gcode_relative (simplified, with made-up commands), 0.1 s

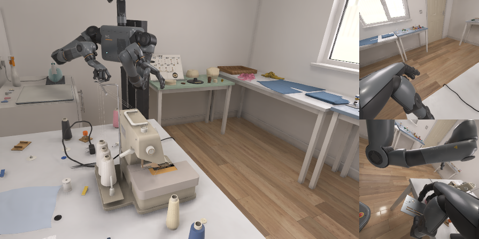R 379 69 949, -1 0 -100, 3 100 0, 23, tips 17 19 108, 26 72 109, 6 44 70, -13 41 62. L 401 441 985, 41 22 -89, 61 -79 9, 96, tips 17 13 122, 29 -106 123, 6 -107 125, -18 -107 121. Base. Camera 1525 1046 1312, -86 -33 -38, -38 92 6

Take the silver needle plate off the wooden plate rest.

T1 G91 G1 X0.0 Y0.0 Z0.0 A0.0 B0.0 C0.0 S8.1
T2 G91 G1 X0.6 Y-0.9 Z-0.5
M100 (base) -0.2 0.0 -3.0
